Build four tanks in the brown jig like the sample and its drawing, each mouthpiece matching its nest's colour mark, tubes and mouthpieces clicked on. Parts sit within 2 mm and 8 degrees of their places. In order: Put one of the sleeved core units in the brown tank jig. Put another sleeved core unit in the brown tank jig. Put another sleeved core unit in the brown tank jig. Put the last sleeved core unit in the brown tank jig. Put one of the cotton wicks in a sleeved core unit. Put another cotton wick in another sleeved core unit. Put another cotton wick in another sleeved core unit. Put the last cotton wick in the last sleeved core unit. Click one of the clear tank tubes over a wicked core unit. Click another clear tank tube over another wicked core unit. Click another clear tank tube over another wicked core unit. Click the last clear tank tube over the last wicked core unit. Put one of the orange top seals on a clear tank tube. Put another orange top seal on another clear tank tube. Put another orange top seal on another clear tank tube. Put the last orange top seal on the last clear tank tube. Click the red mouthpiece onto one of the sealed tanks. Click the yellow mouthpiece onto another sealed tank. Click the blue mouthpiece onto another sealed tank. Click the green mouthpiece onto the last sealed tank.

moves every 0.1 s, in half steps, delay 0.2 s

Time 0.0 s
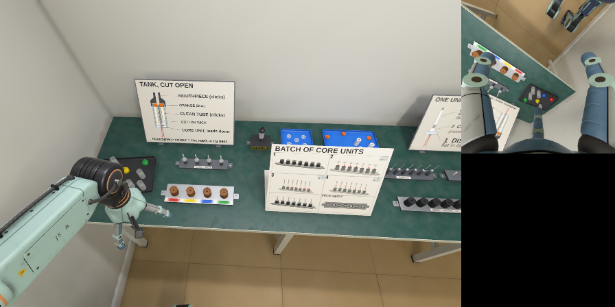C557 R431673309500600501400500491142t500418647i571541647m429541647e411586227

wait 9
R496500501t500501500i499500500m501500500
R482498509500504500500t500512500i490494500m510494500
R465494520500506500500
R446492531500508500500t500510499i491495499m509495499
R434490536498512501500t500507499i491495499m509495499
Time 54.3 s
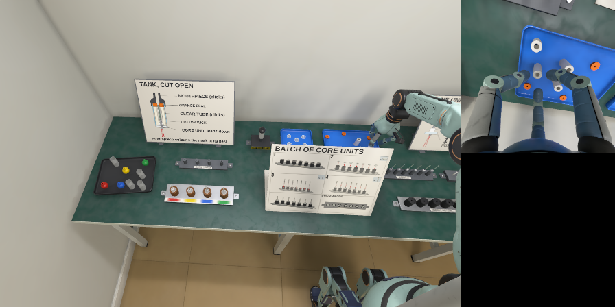C557 R657731415500600500407500536033t500476647i521512647m479512646e651631338

hold
hold
hold
R500504500
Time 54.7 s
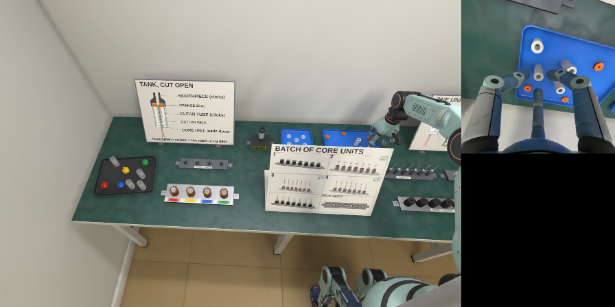C557 R657733415500600500407500536033t500476647i521512647m479512646e651631338

R500508500
R500510500
R500512500
R500518500
R500522500
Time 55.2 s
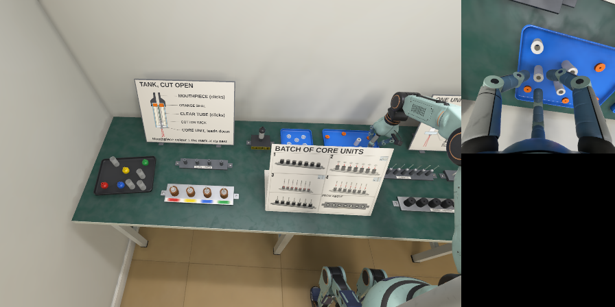C557 R657734415500600500407500536033t500476647i521512647m479512646e651632338

R500518500
R500512500
R500508500
hold
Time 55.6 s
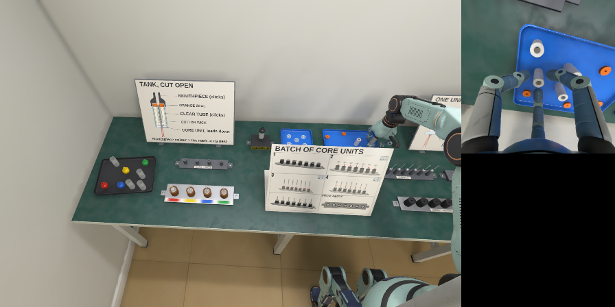C557 R657738415500600500407500536033t500476647i521512647m479512646e651634339

R500502500
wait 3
Rt500506500i495497500m504498501
hold
Rt500506500i495497500m504497500
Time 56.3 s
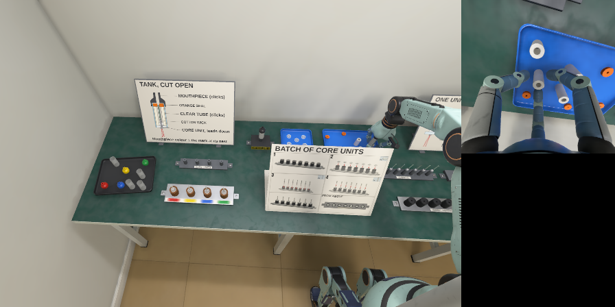C557 R657739415500600500407500536033t500476647i521512647m479512646e651634340

Rt500506500i495497500m505497500
Rt500506500i495497500m505497500
Rt500506500i495497500m505497500
Rt500502499i498499499m502499499
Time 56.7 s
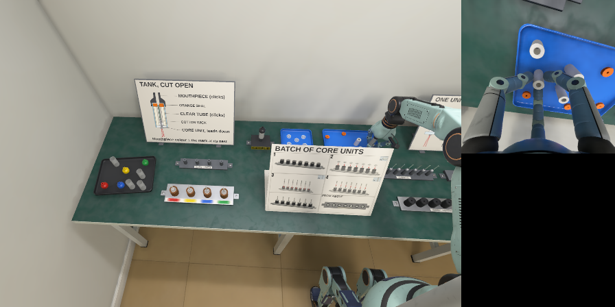C557 R657739415500600500407500536018t500485647i515508647m484509647e651634340

Rt500504498i494497497m506497497
Rt500506496i491495495m508495495
hold
R500492500i492496496
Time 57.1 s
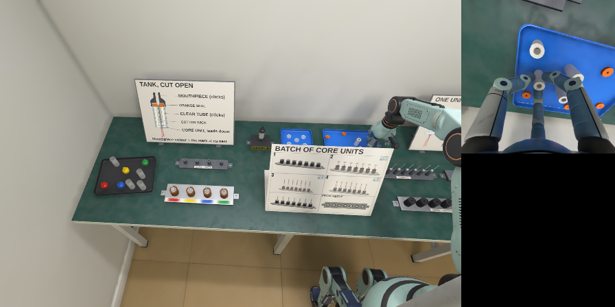C557 R657739415500600500407500536014t500486647i513507647m486508647e651634340

R500480500
R496460500
R490440495t500505498
R480428493
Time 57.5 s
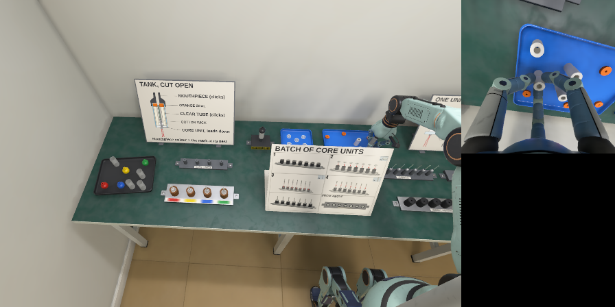C557 R657736415500600500407500536014t500487646i513507647m486508647e651632338

R468420489
R458418486
R451418484
R449424483
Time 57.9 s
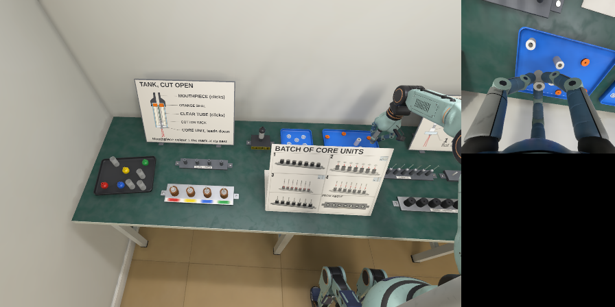C557 R652720413500600500407500536014t500487647i513507647m486508646e648622332

R444426483
R444430483
R444434483
R451444484
